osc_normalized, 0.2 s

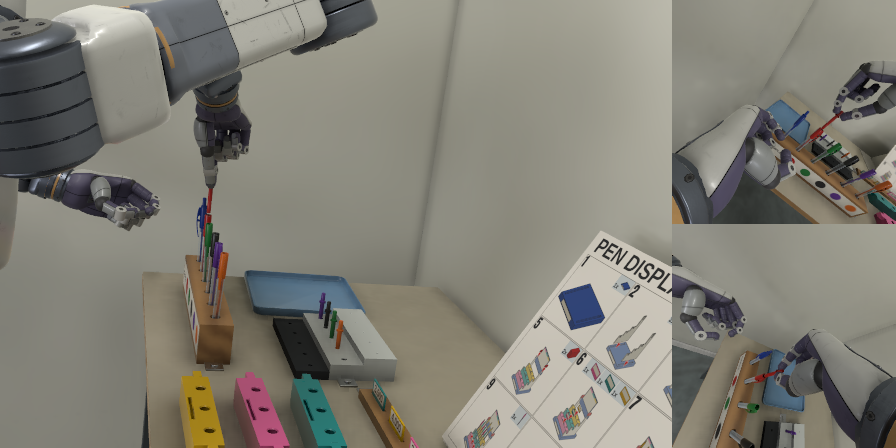R 583 167 982, 7 -5 -100, 74 67 2, 0, tips 15 38 124, 16 56 124, 6 44 66, -10 42 58, -21 41 53. L 537 262 900, 12 -93 -34, -99 -13 0, 7, tips 18 -31 106, 18 -63 108, 6 -44 74, -10 -41 66, -22 -39 60. Camera -258 -826 1245, 73 64 -23, 68 -73 13

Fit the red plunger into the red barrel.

[0.000, 0.000, -0.019, 0.000, 0.000, 0.000, 1.00, 0.000, 0.000, 0.000, 0.000, 0.000, 0.000, 0.000, 0.000, 0.000, 0.000, 0.000, 0.000, 0.000, 0.000, 0.000, 0.000, 0.000, 0.000, 0.000, 0.000, 0.000, 0.85, 0.000, 0.000, 0.000, 0.000, 0.000, 0.000, 0.000, 0.000, 0.000, 0.000, 0.000, 0.000, 0.000, 0.000, 0.000]
